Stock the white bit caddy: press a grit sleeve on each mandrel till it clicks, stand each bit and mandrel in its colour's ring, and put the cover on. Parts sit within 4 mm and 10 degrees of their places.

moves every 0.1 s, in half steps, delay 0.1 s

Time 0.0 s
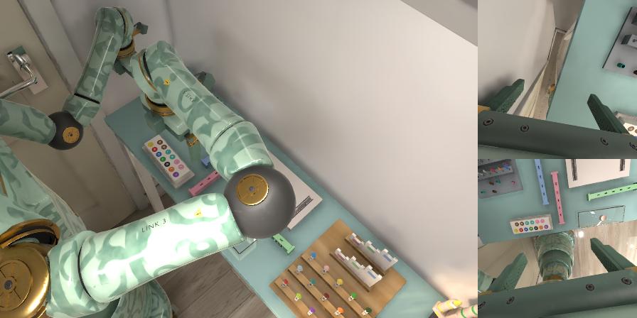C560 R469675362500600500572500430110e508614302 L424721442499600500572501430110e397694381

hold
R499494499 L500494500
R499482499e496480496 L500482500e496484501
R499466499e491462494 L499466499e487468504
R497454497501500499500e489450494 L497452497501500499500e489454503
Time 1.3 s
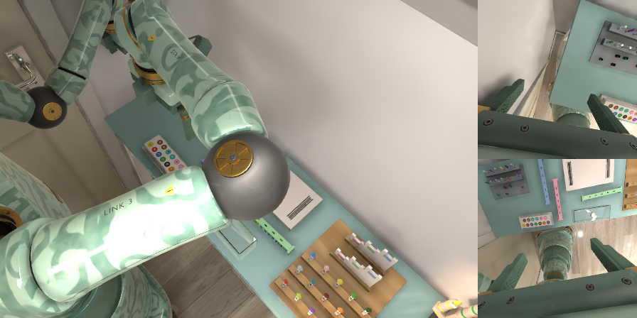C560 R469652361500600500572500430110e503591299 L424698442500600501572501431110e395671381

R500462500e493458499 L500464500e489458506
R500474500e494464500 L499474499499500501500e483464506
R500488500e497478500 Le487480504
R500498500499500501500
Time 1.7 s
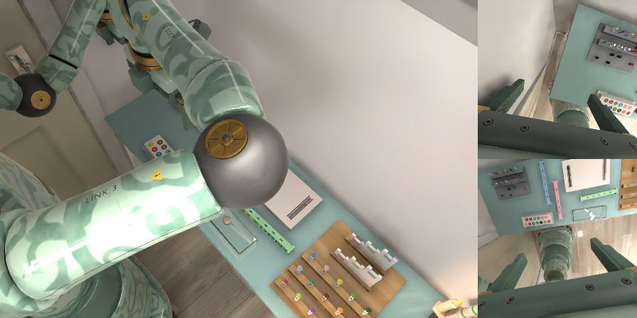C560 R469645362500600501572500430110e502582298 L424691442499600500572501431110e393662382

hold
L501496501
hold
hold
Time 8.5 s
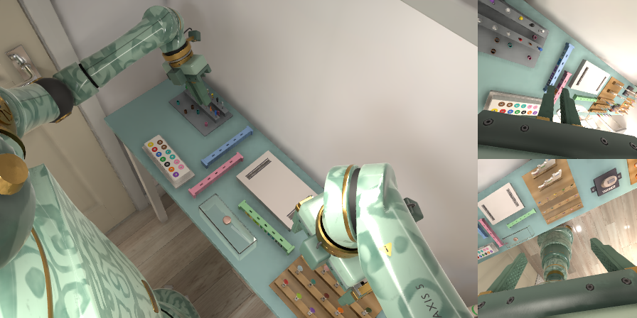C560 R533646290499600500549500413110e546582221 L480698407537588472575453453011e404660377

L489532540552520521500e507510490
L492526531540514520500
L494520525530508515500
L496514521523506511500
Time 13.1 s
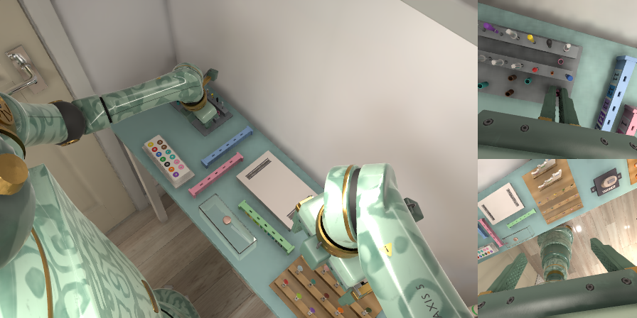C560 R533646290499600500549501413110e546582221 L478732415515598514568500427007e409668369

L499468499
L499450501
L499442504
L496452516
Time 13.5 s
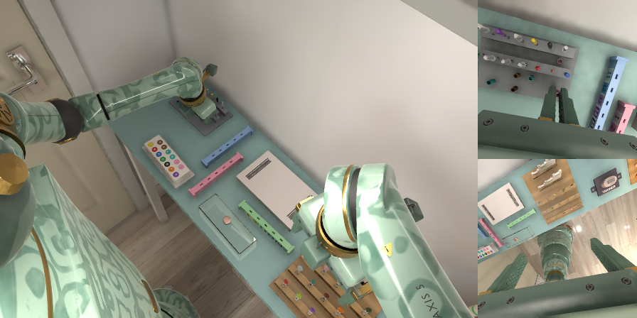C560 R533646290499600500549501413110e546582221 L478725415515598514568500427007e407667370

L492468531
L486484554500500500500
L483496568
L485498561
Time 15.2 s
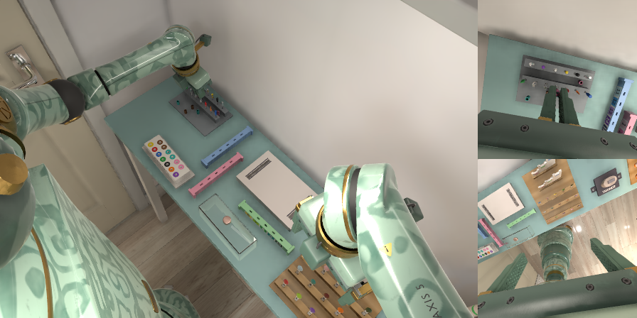C560 R533646290499600500549501413110e546582221 L474718431515598514569500427007e410661377

L500516500
L500512500
L501510499
L500510497
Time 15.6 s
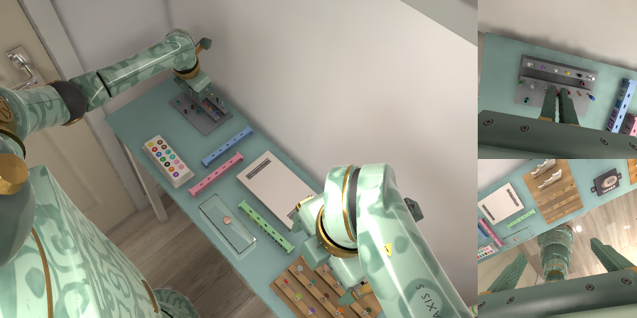C560 R533646290499600500549501413110e546582221 L474721431515598514569500427007e410661377

L499510499
L499510499
L500506500
hold
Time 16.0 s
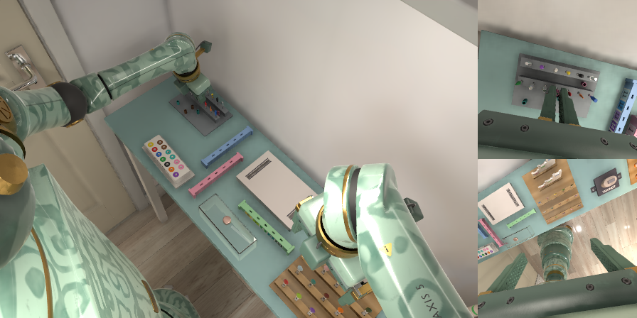C560 R533646290499600500549501413110e546582221 L474723431515598514568500427007e411662376

hold
hold
L500500500500500500504
hold
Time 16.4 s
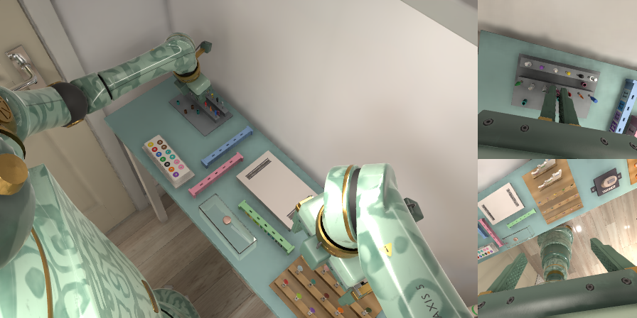C560 R533646290499600500549501413110e546582221 L474723431515598514569500427007e411662376

hold
L499498499
L499492499
L499482499
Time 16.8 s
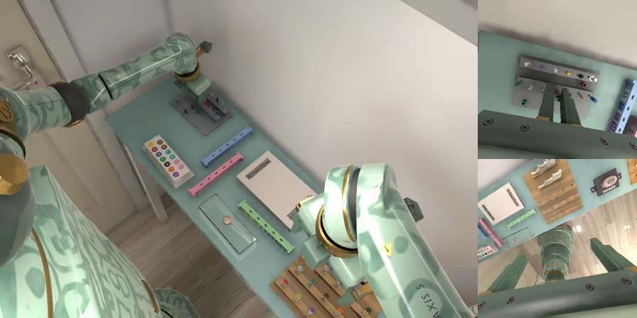C560 R533646290499600500549501413110e546582221 L474723431515598514568500427011e411662376

L497478494
L491480483
L490486476
L489494475e479510487
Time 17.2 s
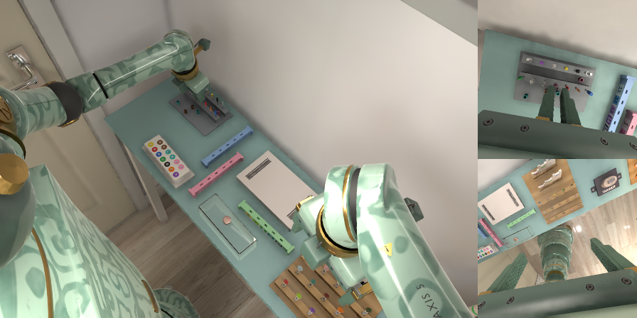C560 R533646290499600500549501413110e546582221 L473719429515598514568500427011e408662376

L491498480
hold
hold
hold
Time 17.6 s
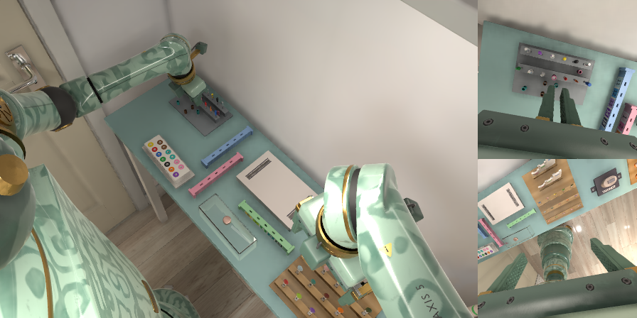C560 R533646290499600500549501413110e546582221 L471719425515598514569500427011e405663374

L499498499
L499502499
L500514500
L501530499
L499542499
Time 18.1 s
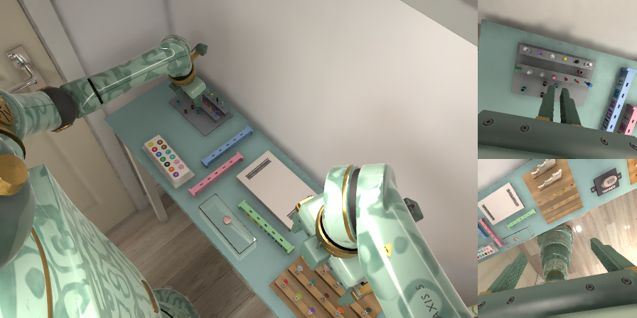C560 R533646290499600500549501413110e546582221 L471721426515598514568500427011e405663374

L499546499
L500542500
L500532500
L501518499
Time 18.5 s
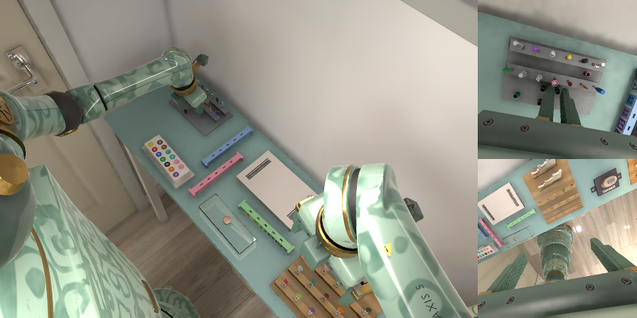C560 R533646290499600500549501413110e546582221 L471731425515598514568500427011e408665372

hold
hold
hold
L497498500500500500497
hold
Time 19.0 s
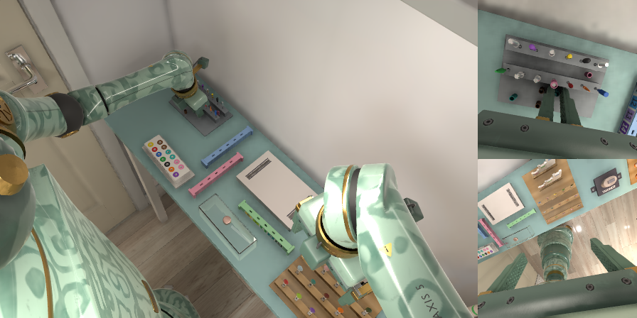C560 R533646290499600500549501413110e546582221 L472732425515598514568500427011e408666372

L500500500500500500497
hold
L500490500
L499474499
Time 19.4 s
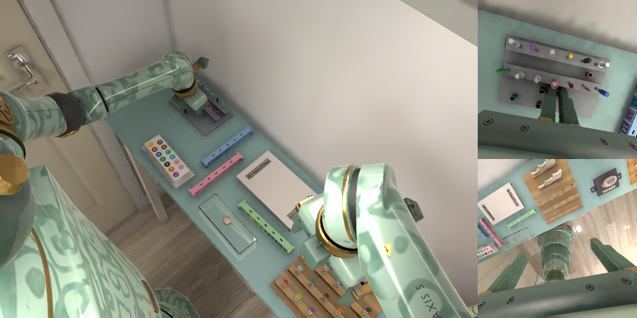C560 R533646290499600500549501413110e546582221 L471732425515598514568500427007e408666372

L497458500
L500446500
L504448507
L509460520
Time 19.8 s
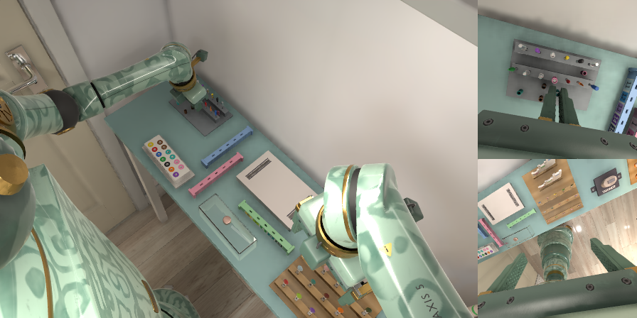C560 R533646290499600500549501413110e546582221 L471724425515598514568500427007e406664373

L519476535
L527490552
L528496554
L521496541
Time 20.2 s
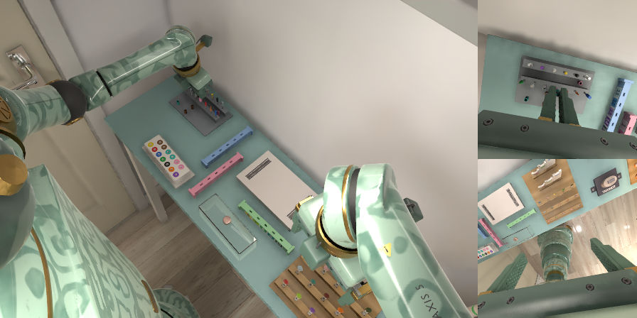C560 R533646290499600500549500413110e546582221 L475718433515598514568500427007e412661378

L511496525
hold
hold
hold
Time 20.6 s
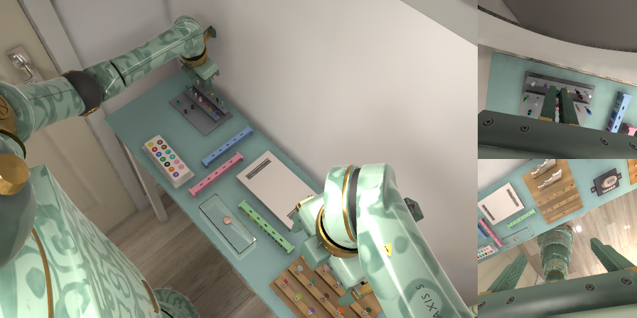C560 R533646290499600500549500413110e546582221 L478718439515598514569500427007e419658380

L500498500
L500502500
L499510499
L499514499
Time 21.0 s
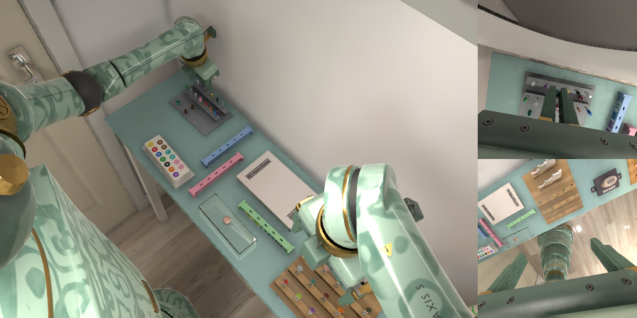C560 R533646290499600500549501413110e546582221 L478718439515598514569500427007e419658380

L499514499
L499510499
L499510499
L500510500
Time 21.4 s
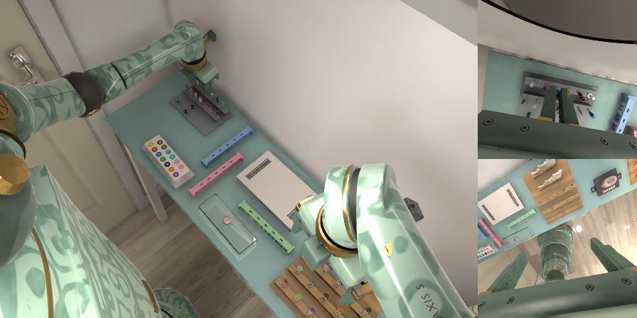C560 R533646290499600500549501413110e546582221 L478721439515598514569500427007e420658380

L500510500
L500508500
hold
hold
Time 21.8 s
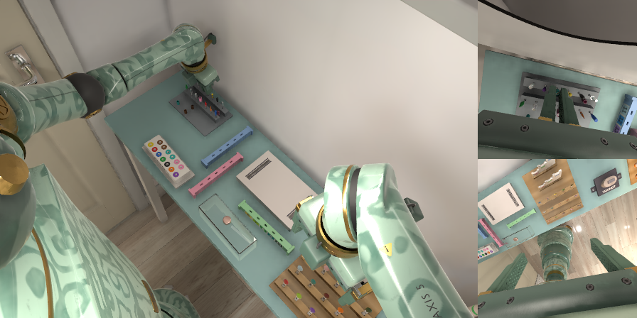C560 R533646290499600500549501413110e546582221 L478723439515598514569500427007e420658379

hold
L500498500501500499504
hold
hold
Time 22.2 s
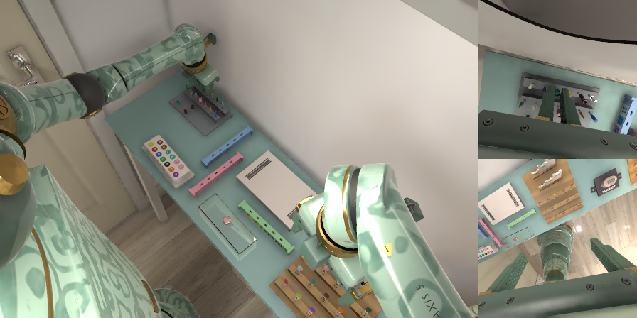C560 R533646290499600500549501413110e546582221 L478723439515598514569500427011e420658379

hold
L499494499
L499484499
L493478496
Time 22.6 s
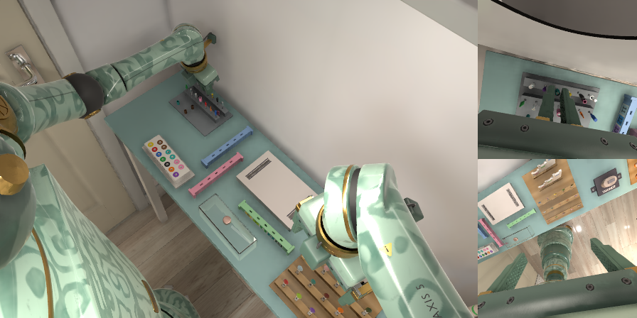C560 R533646290499600500549501413110e546582221 L478722439515598515568500427011e420659379

L483480486
L470486476
L456494465
L455498463
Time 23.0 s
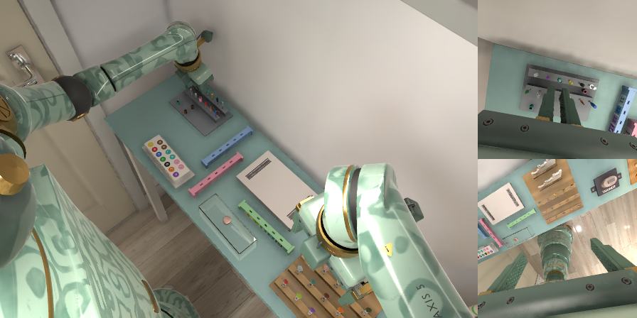C560 R533646290499600500549501413110e546582221 L473719435516598515569500427011e413660379

L465498470
L479500482
L490500493499500501500
hold
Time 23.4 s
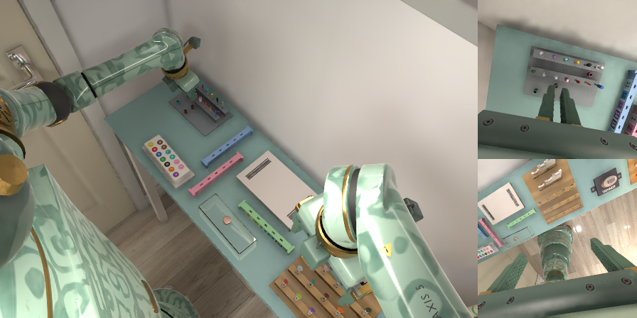C560 R533646290499600500549501413110e546582221 L467719430516598515568500427011e402661376

hold
hold
L501516499
L501532499
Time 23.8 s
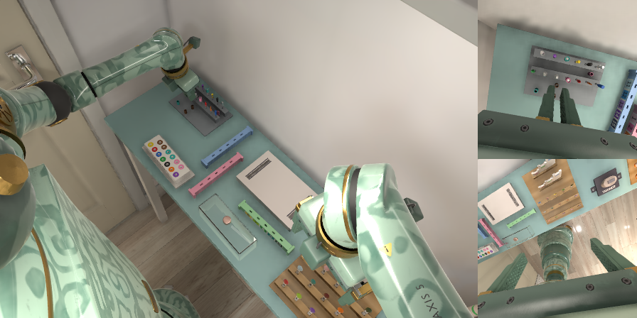C560 R533646290499600500549501413110e546582221 L467719430515598514568500427011e402661376

L501542499
L500546500
L500542500
L499534499
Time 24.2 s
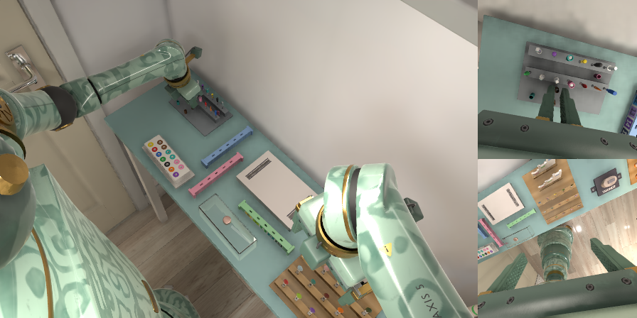C560 R533646290499600500549501413110e546582221 L467729430515598514568500427011e405663375

L500518497
hold
L500498500
hold
L499500501500500500497
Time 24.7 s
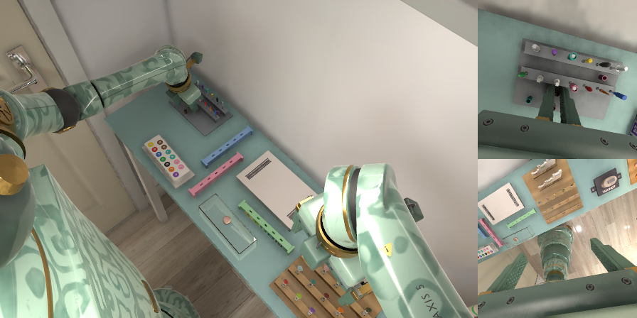C560 R533646290499600500549501413110e546582221 L467732430515598514568500427011e407664374

hold
L500498500500500500497
hold
L499496499
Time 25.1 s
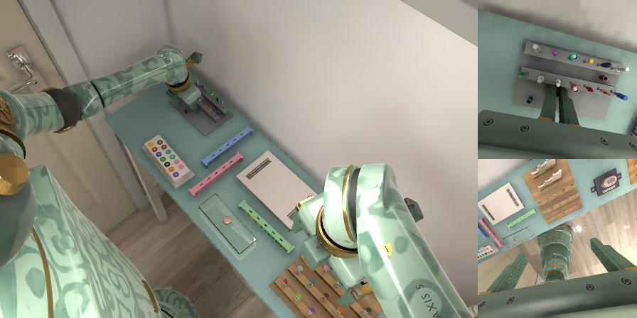C560 R533646290499600500549501413110e546582221 L467732430515598514568500427007e407664374

L499484499
L500468500
L500452500
L499444501
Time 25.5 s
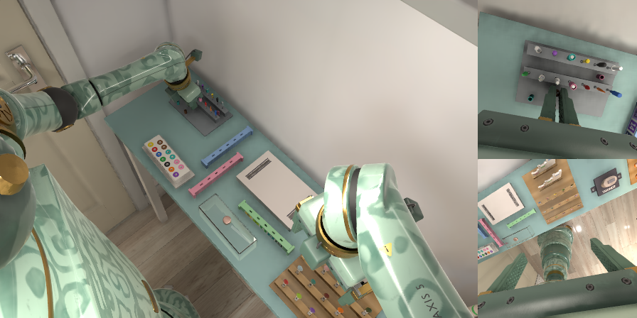C560 R533646290499600500549501413110e546582221 L467729430515598514568500427007e405663374

L501452516
L509468534
L513484558
L516494572
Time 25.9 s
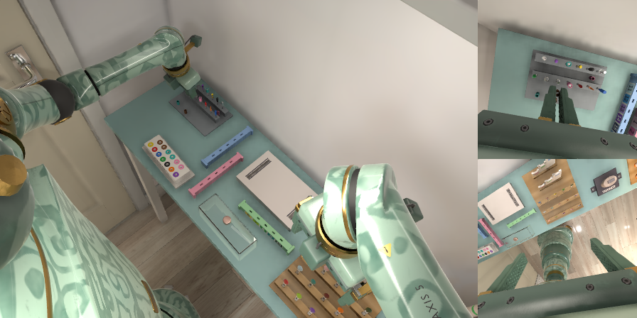C560 R533646290499600500549501413110e546582221 L468719433515598514568500427007e406660378

L514496562
L509494542
L504496521
hold
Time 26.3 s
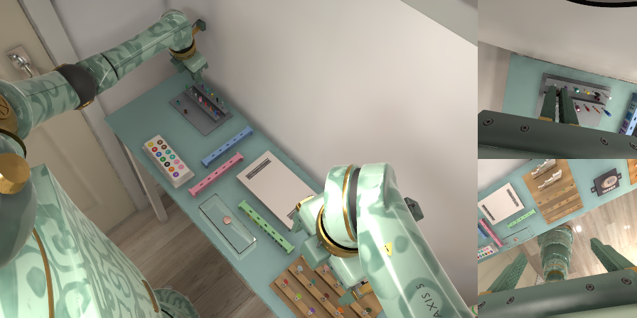C560 R533646290499600500549500413110e546582221 L470718446515598514568500427007e417655383

hold
hold
L497506500
L496514499
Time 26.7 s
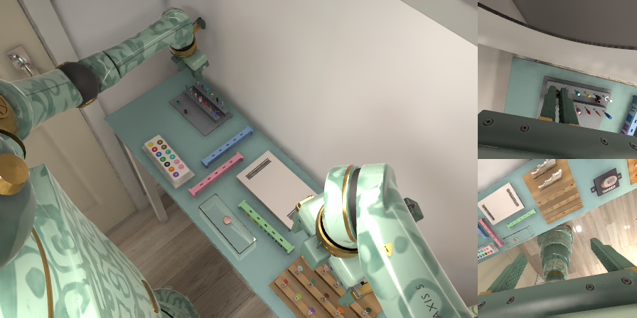C560 R533646290499600500549501413110e546582221 L471718447515598514569500427007e418654383

L499514499
L499512499
L500510500
L500510500
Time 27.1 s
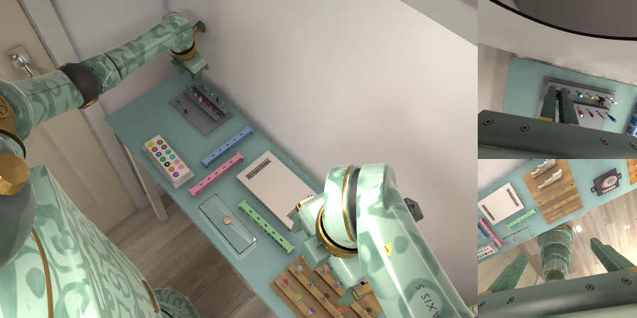C560 R533646290499600500549501413110e546582221 L470721447515598514568500427007e418655383

L500510500
L499510499
hold
hold
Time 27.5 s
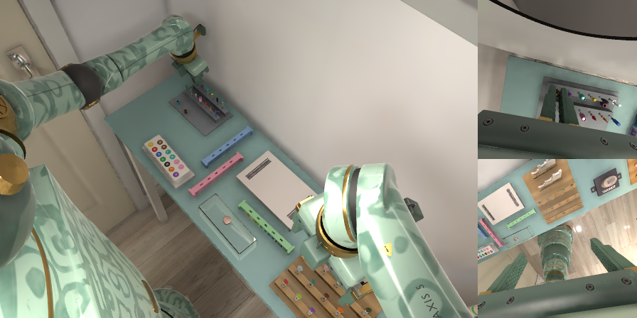C560 R533646290499600500549501413110e546582221 L470723447515598514568500427007e420655382

hold
L500500500500500500504
hold
hold
hold
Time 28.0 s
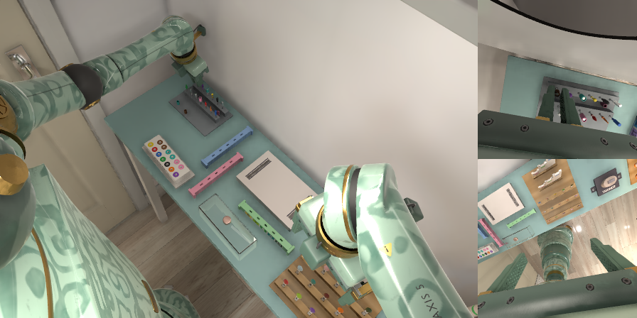C560 R533646290499600500549501413110e546582221 L470724447515598514568500427011e420655382

L500492500
L500482500
L490478493
L477480480
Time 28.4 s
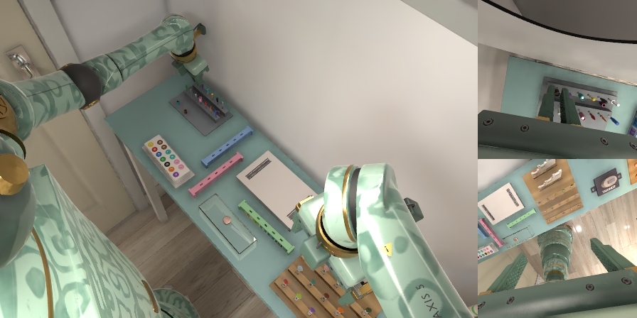C560 R533646290499600500549501413110e546582221 L470722447515598514569500427011e419655382

L459488465
L442494451e412524472
L440498446e414518471
L452500458
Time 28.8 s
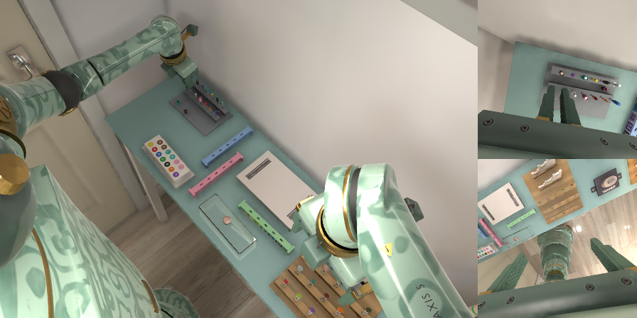C560 R533646290499600500549501413110e546582221 L463719440515598515568500427011e405659379

L472500475
L489500489
hold
hold
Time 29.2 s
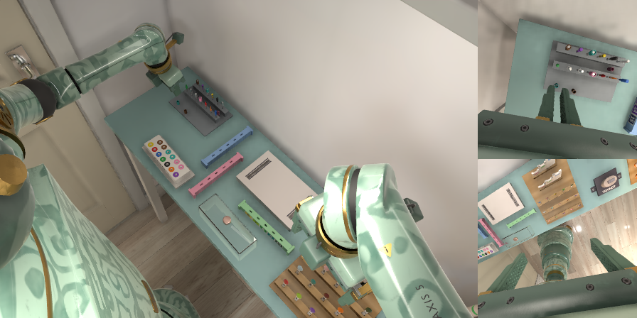C560 R533646290499600500549501413110e546582220 L456719434515598515568500427011e395660376

hold
L500516500500498500500
L500532500
L501542499
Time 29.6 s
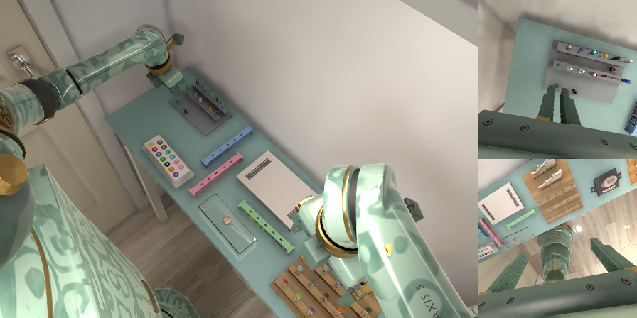C560 R533646290499600500549501413110e546582221 L456721434515598514569500428011e396660376

L501546499
L500542500
L499534499
L499518499
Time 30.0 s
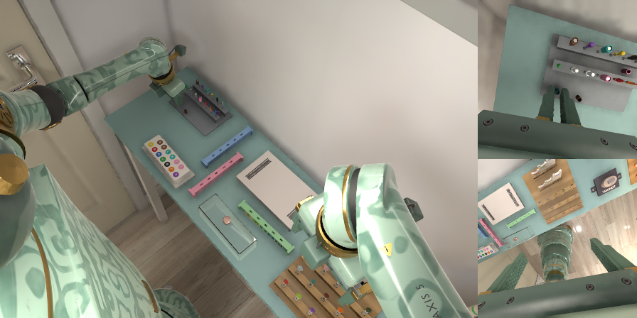C560 R533646290499600500549501413110e546582221 L456730434515598514569500428011e399662374

hold
hold
L500498500500500500497
hold
L500500500500500500497
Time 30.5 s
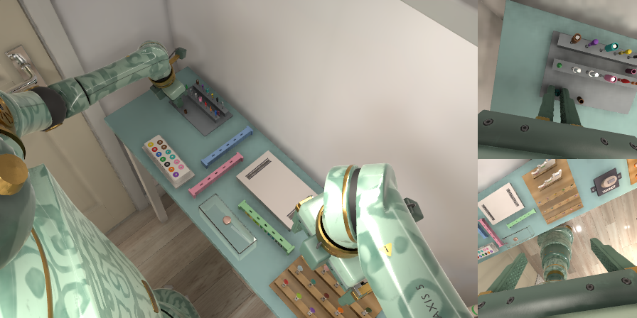C560 R533646290499600500549501413110e546582221 L456732434515598514569500428011e400663374

hold
L500496500
L500482500
L499466501
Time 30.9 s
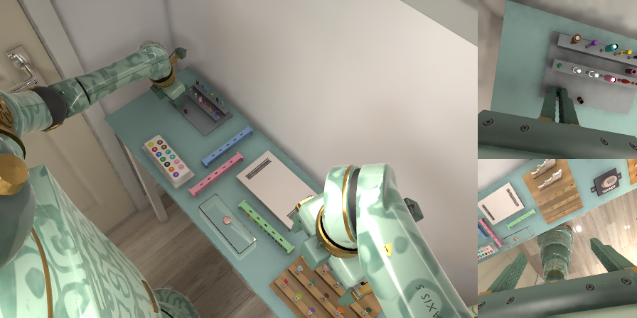C560 R533646290499600500549501413110e546582221 L456732434515598514569500428007e400663374

L497452500
L500444500
L508452503
L521468510
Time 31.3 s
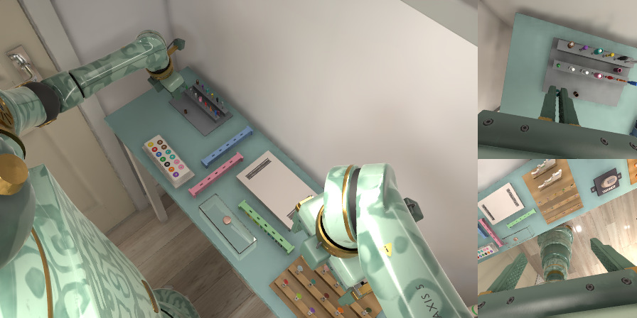C560 R533646290499600500549501413110e546582221 L456724434515598514569500428007e397660376

L535484515
L542494520
L538498518
L526496514
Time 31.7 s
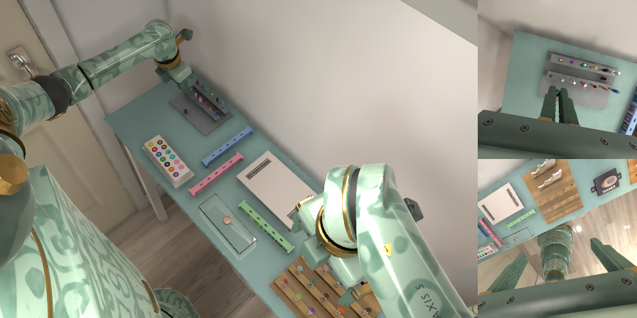C560 R533646290499600500549500413110e546582221 L463718437515598514569500428007e403659379

L511496506
L503498500
hold
hold
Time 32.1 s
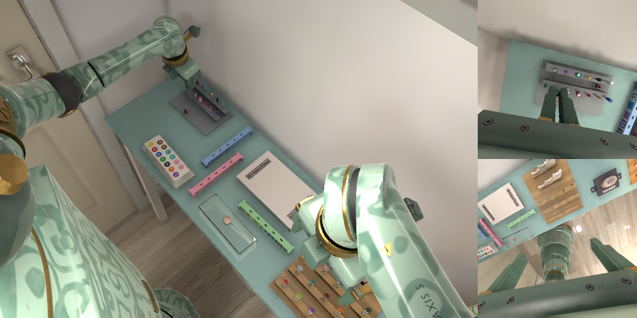C560 R533646290499600500549500413110e546582221 L466718439515598514569500428007e408658380

L499506499
L499514499
L499516499500502500500
L500512500
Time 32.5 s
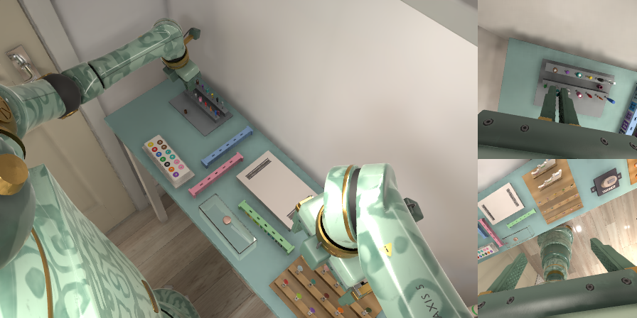C560 R533646290499600500549501413110e546582221 L466720439515598514569500428007e408659379

L500510500
L500508500
L499510501
L499510501
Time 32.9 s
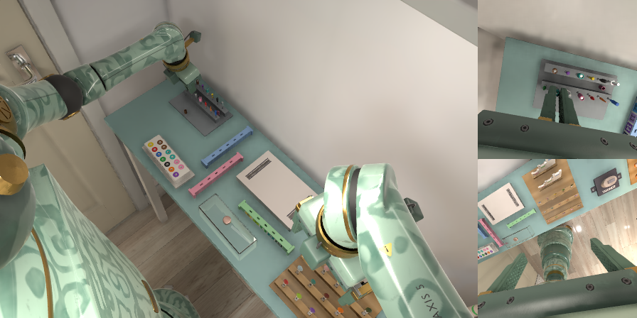C560 R533646290499600500549501413110e546582221 L466722439515598514568500427007e409659379

hold
hold
hold
L499500499501500499504
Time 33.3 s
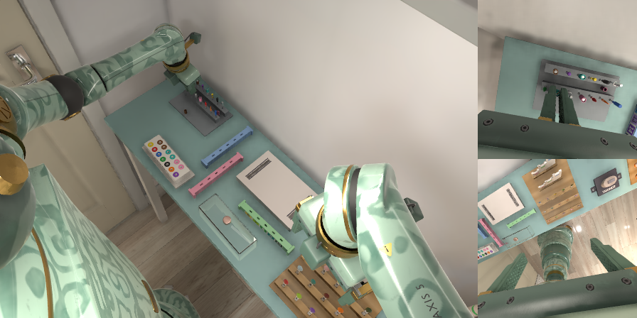C560 R533646290499600500549501413110e546582221 L466723439515598514568500427007e409659379

hold
hold
hold
L500492500
L500482500
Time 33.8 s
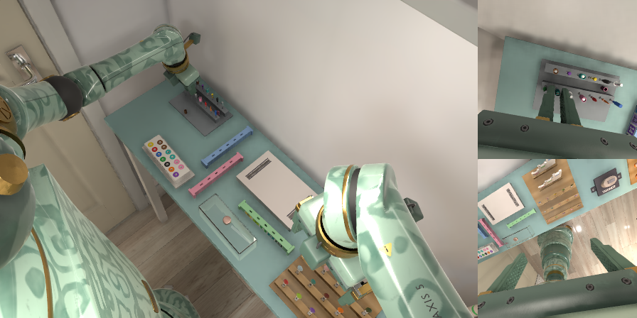C560 R533646290499600500549501413110e546582221 L466724439515598515568500427011e409660378

L497478492
L491480480
L489486466
L486494449
